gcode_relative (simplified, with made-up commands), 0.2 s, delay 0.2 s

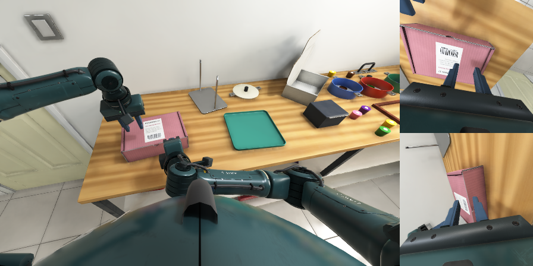R 422 92 109, 83 25 -51, -48 -16 -86, 30. L 479 231 146, 14 4 -99, -30 95 0, 35. Base. Head 0 49. Camera 108 0 534, 66 0 -75, 0 -100 0

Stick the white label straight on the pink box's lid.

T2 G91 G1 X-1.7 Y7.1 Z2.6
